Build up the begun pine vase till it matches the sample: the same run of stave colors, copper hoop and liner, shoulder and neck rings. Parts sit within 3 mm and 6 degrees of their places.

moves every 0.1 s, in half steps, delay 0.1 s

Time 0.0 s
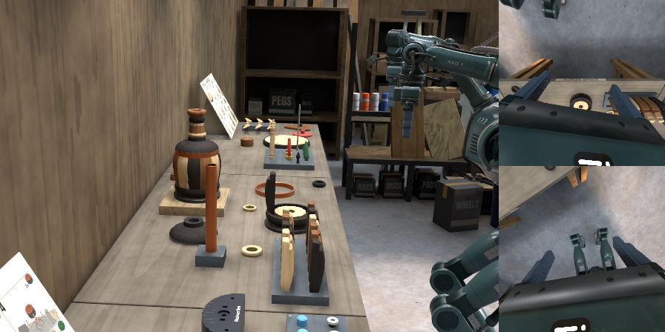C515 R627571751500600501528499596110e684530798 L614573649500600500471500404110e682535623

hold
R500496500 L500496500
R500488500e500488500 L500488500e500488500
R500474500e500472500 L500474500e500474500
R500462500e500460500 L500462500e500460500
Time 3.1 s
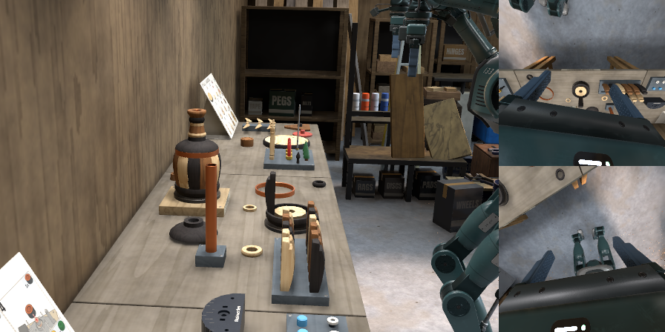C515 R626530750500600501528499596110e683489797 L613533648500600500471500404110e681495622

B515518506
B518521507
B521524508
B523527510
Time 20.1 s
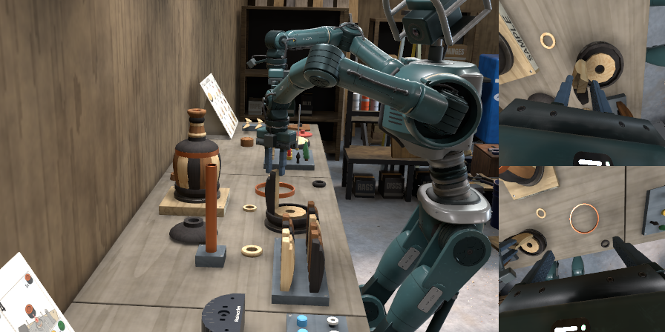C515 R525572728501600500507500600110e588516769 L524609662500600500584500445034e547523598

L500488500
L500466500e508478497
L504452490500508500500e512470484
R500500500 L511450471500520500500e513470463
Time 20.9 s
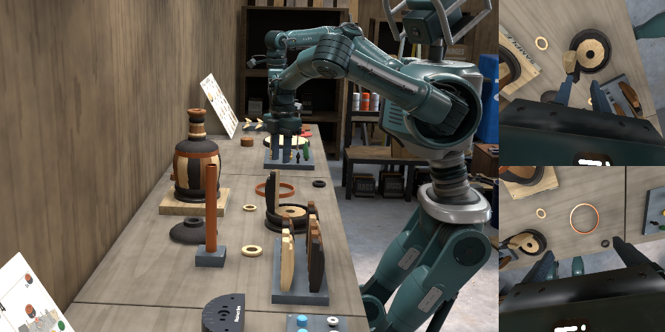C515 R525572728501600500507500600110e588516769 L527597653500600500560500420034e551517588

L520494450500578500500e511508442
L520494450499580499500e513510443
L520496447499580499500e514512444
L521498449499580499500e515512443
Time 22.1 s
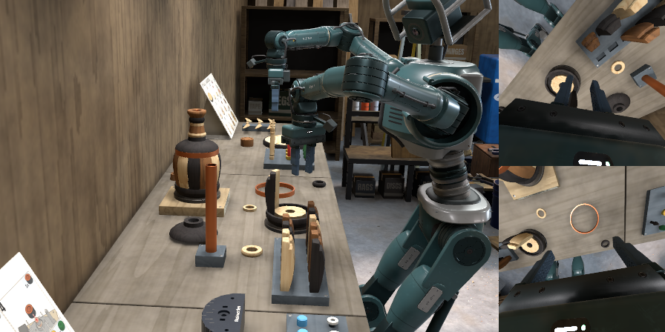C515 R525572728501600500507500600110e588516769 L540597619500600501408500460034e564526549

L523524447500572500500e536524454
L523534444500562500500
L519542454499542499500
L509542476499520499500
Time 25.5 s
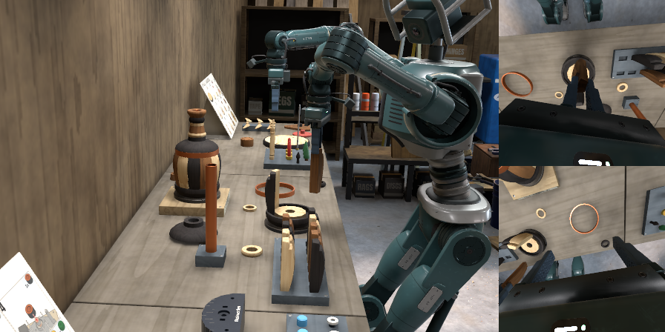C515 R525572728501600500507500600110e588516769 L550588651500600500472500404016e555513577

L440500567501422501500e491496571
L429512560501424501500e488506568
L425524553501430501500
L436542538500450500500
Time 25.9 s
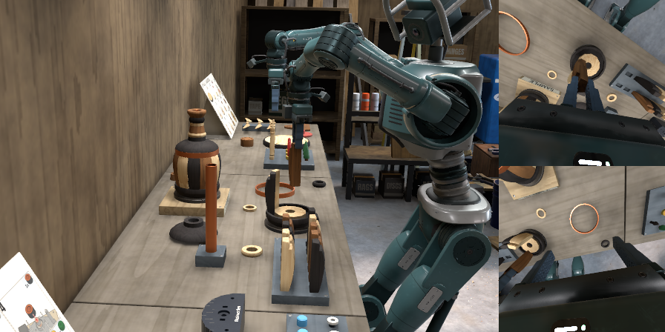C515 R525572728501600500507500600110e588516769 L535590666500600500533500406016e552513596

L455556524500472500500
L478556509
L492544500500498503500
L499526499
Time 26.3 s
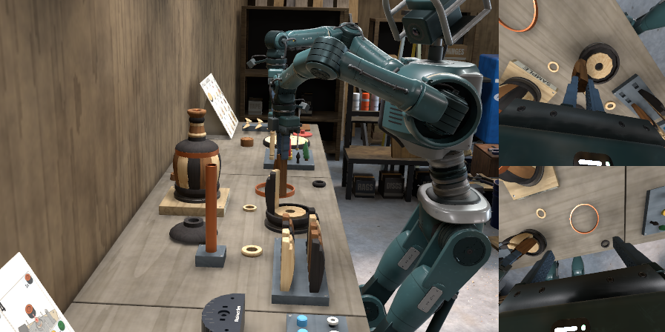C515 R524572728501600500507500600110e588516769 L529600669501600500545500411016e549519601

L501512499
hold
hold
L500500500
hold
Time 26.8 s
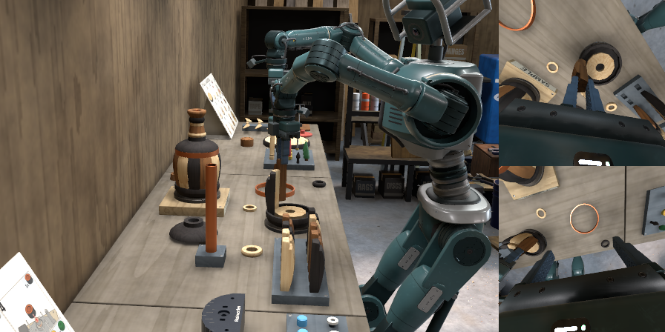C515 R525572728501600500507500600110e588516769 L529602669500600500545500411016e548521601

hold
L500504497
L500508494
L500508492
L500508492
L501508493e501496499
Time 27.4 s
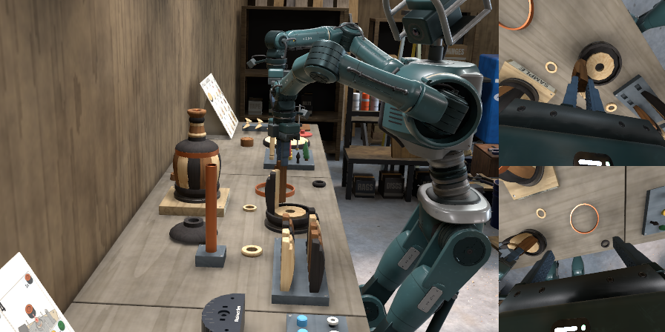C515 R525572728501600500507500600110e588516769 L529604668500600500545500410016e548521601

L501510496
L501510499
L501512499
L500512500
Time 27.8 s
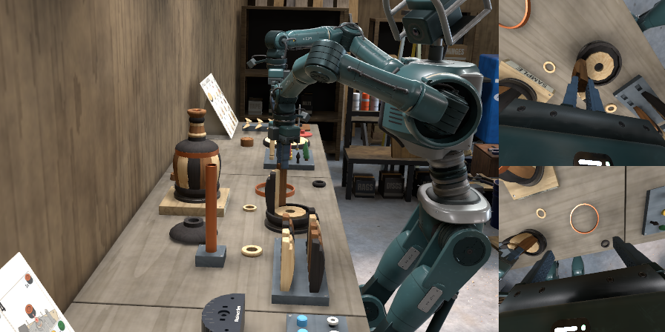C515 R525572728501600500507500600110e588516769 L529606667500600500545500411016e548521600

L500512500
L500512500
L500512500
hold
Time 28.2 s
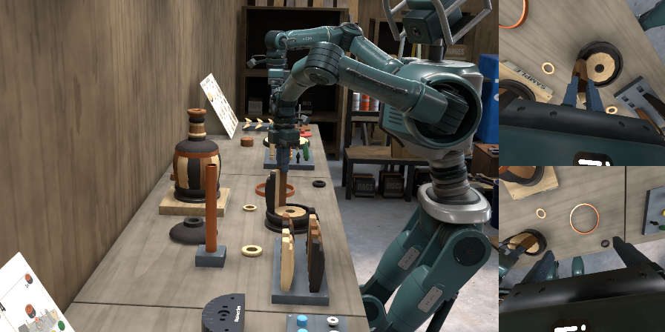C515 R525572728501600500507500600110e588516769 L529608667500600500545500411016e547523601

hold
hold
L500500500500500500518
hold
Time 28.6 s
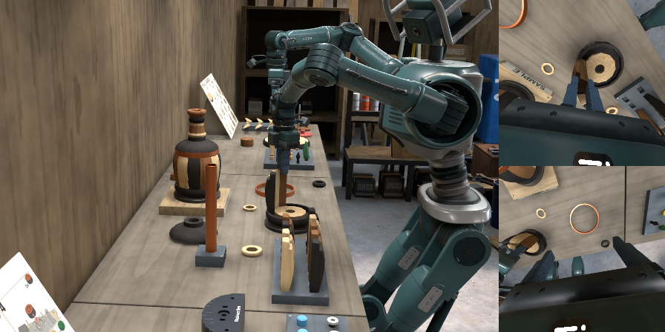C515 R525572728501600500507500600110e588516769 L529609667500600500545500411016e547523601

hold
hold
hold
hold
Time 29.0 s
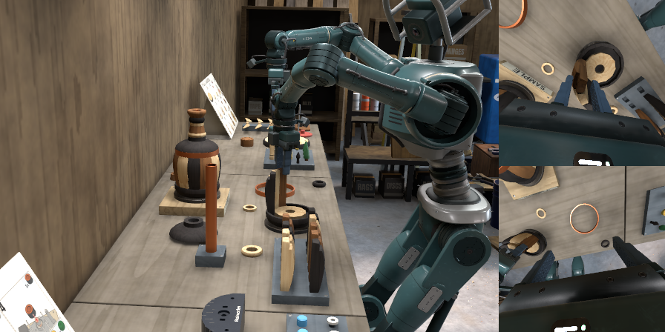C515 R525572728501600500507500600110e588516769 L529609667500600500545500411034e547523601

L500488500
L500464500
L502450486500506500500
L507450460500516500500
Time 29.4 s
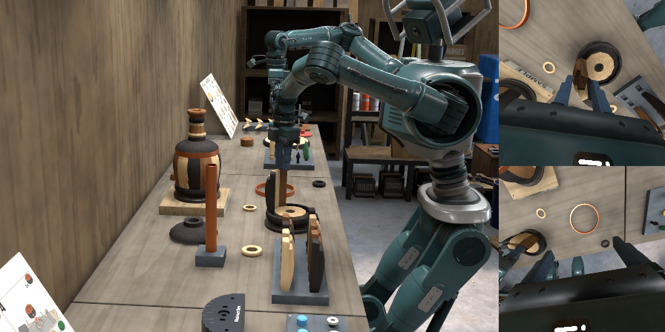C515 R525572728501600500507500600110e588516769 L529604667500600500544500410034e548522600

L514458433500534500500e515472429
L516470416500560500500e517482412
L519482410500578500500e519496405
L519490410499584499500e522506405
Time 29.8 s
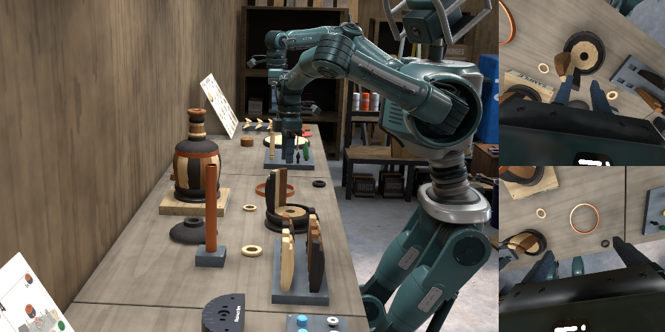C515 R525572728501600500507500600110e588516769 L532597652499600500513500401034e551516586

L519494413499584499500e525512410
L519496413499584499500e529516412
L518498415500584500500e533518413
L519502413500584500500e539522416
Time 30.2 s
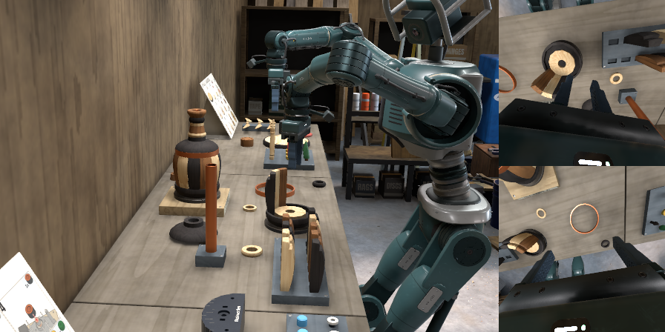C515 R525572728501600500507500600110e588516769 L536595634500600501454500411034e556519567

L519506413499584499500e543526420
L518508415499584499500e549528422
L518512415500584500500e553532426
L519516413500584500500e559536426
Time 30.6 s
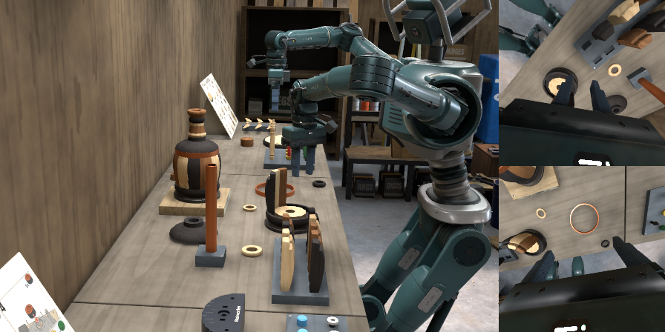C515 R525572728501600500507500600110e588516769 L540597616500600501411501454034e565524549

L519524413499576501500e563540430
L519536413497560500500e563542439
L515544432499540499500e551538455
L508544463e522524482
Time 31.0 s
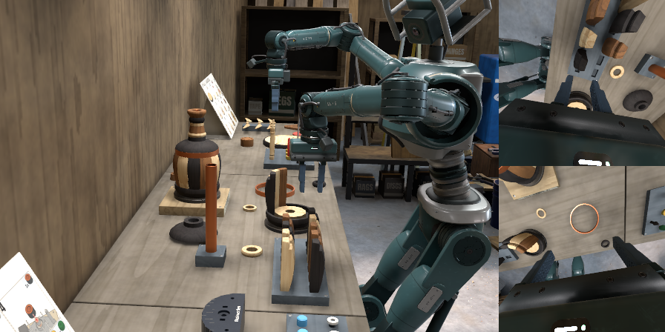C515 R525572728501600500507500600110e588516769 L544603598500600501400500501034e579533534

L501534490
L499518499499500501500
L500506500
hold
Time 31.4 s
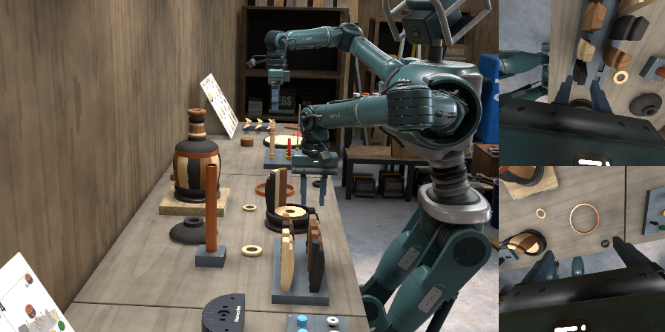C515 R524572728501600500507500600110e588516769 L544609595500600500400500506034e582536532

hold
hold
L499512501
L500524503
L501530501
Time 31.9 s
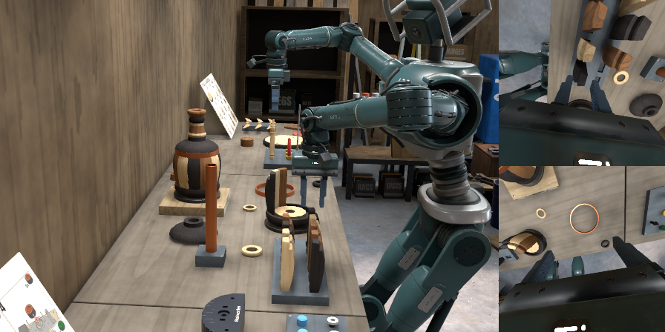C515 R525572728501600500507500600110e588516769 L544610595500600500400500506034e581536532

L500524500500500500466
L500514500
hold
hold
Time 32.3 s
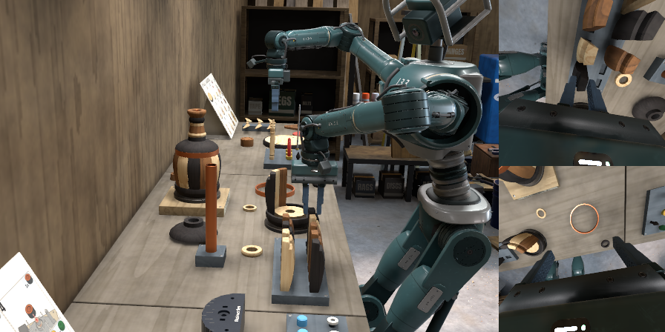C515 R525572728501600500507500600110e588516769 L544614595500600500400500506018e580538533

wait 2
L500498500
L500482500
L501462501
L515450517500496500500
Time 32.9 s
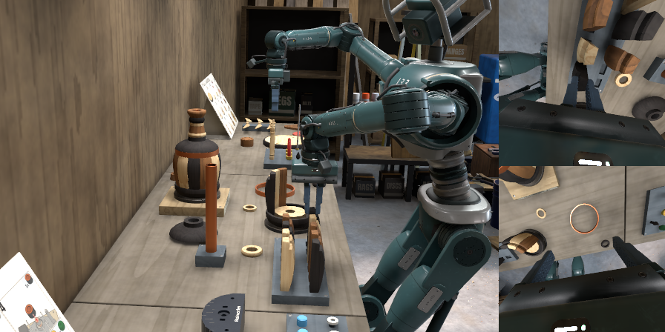C515 R524572728501600500507500600110e588516769 L544613595500600500400500506016e580538532

L528446537500488500500
L541446564500472500500e472462526
L549448585501454499500e455448548
L547452602501438499500e438440571
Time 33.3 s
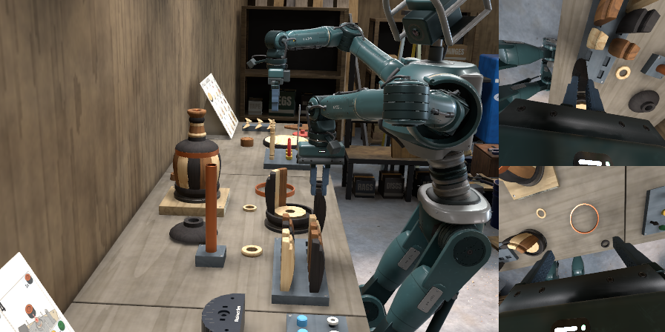C515 R525572728501600500507500600110e588516769 L550602602500600500400500495016e579533534

L538456611501430499500e432436590
L523460615501426499500e434436608
L509466619501426499500e439442616
L493472620501426499500e449452623
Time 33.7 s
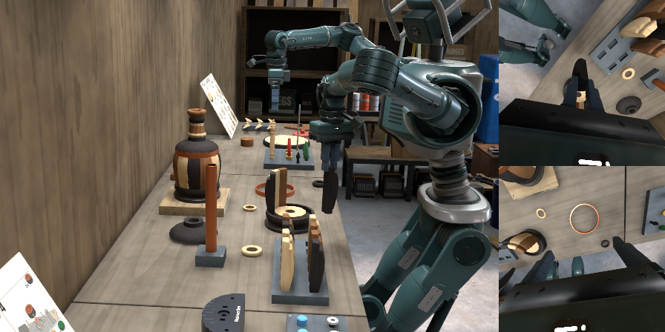C515 R525572728501600500507500600110e588516769 L557593624500600500413500450016e565519552

L479478621500426500500e458462626
L459486618500424500500e468474618
L445494613503426500500e475486611
L431510602503432500500
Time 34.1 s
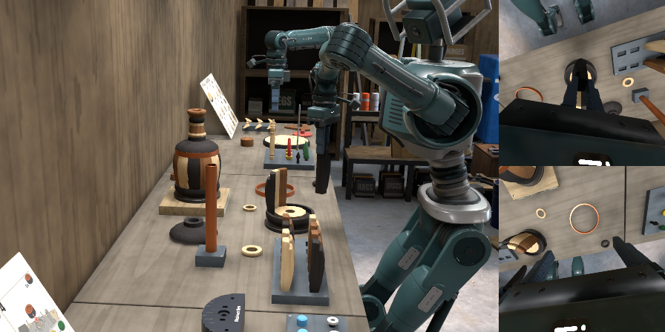C515 R525572728501600500507500600110e588516769 L554588649500600499452499413016e556510578

L426524590501442501500
L435544565501460501500
L453556541501480501500
L474556519501492501500
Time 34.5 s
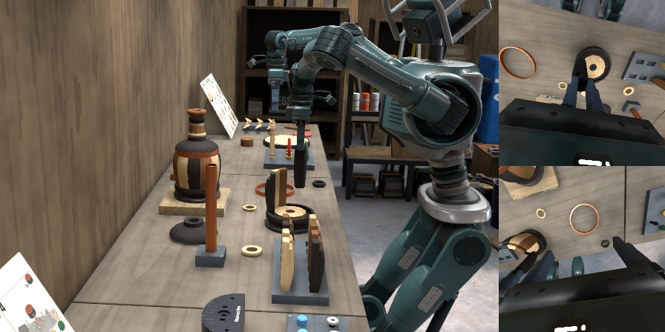C515 R524572728501600500507500600110e588516769 L540592667501600499490499400016e551514597

L489546506e493518516
L497528500
L499512499
hold
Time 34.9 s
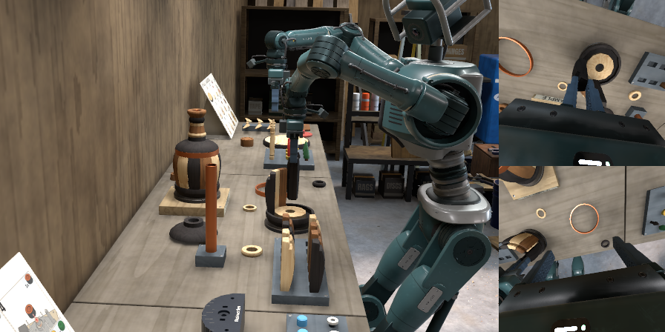C515 R525572728501600500507500600110e588516769 L537602670500600500494500400016e549518601

hold
hold
L499502499
L497506497
L496508496
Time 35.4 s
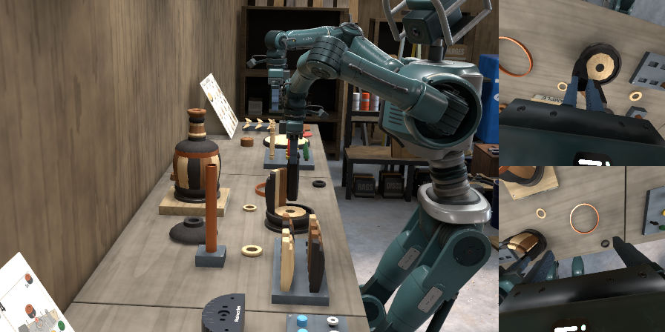C515 R525572728501600500507500600110e588516769 L537603670500600500494500400016e549519601

L494508494
L494506494
L494506494
L496508496
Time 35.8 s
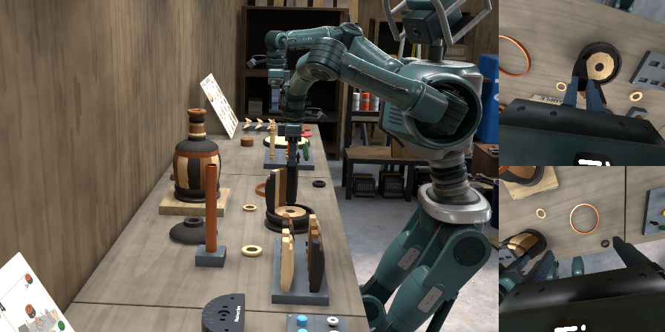C515 R525572728501600500507500600110e588516769 L536604669500600500494500400016e549520601

L497510497
L500510500
L500510500
L500512500
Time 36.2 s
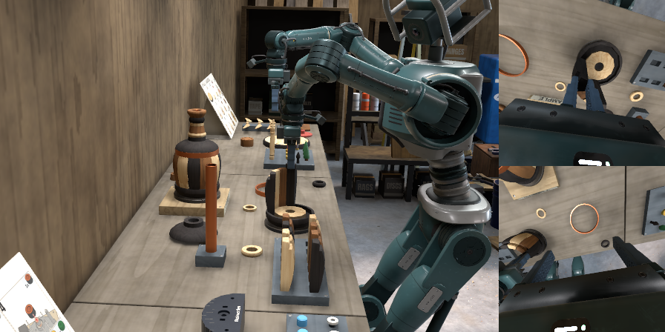C515 R525572728501600500507500600110e588516769 L535606668500600500494500400016e548521600

L500512500
L500510500
L500510500
L500508500
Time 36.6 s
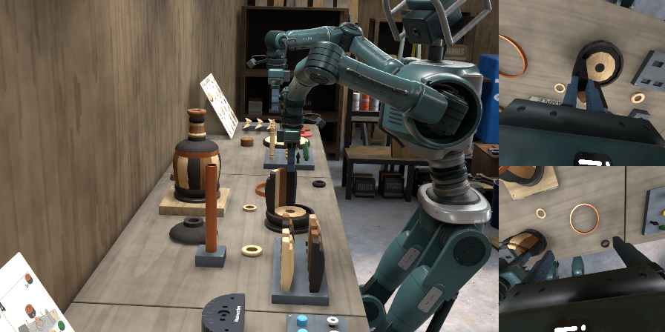C515 R525572728501600500507500600110e588516769 L535608668500600500494500400016e548522601

hold
hold
L500502500500500500518
hold
hold
